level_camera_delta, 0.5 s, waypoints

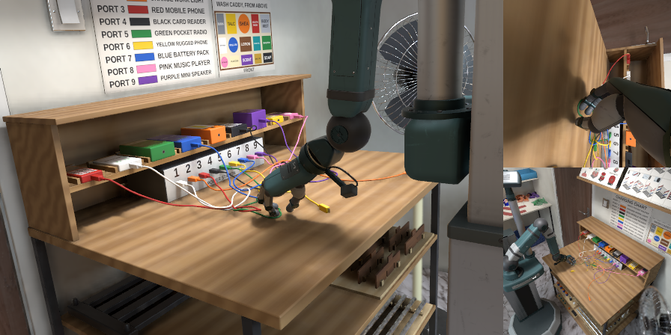R 38 318 876, -3 79 62, -100 0 -4, 14, tips 15 32 125, 24 61 125, 7 62 125. Base. Camera 1117, -2 25 97, 100 8 0

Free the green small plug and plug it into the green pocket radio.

R504462513489512501499t500500500i500500500m500500500 B500500500
